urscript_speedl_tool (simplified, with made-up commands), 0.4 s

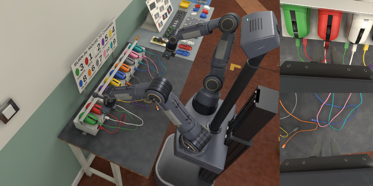R 200 1006 1061, -12 99 6, 45 0 89, 22. L -179 1083 686, -22 97 9, 38 0 93, 22. Base. Camera 1187, 2 79 61, 100 -2 0

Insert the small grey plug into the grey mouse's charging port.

right: speedl(in_tool([-0.012, -0.225, 0.116, -0.23, 0.11, 1.37]), a=5)
right: rq_move(204)
left: speedl(in_tool([-0.091, -0.081, -0.146, -0.11, -0.06, 0.44]), a=5)
left: rq_move(195)
set_base([0.000, 0.000, 0.000])
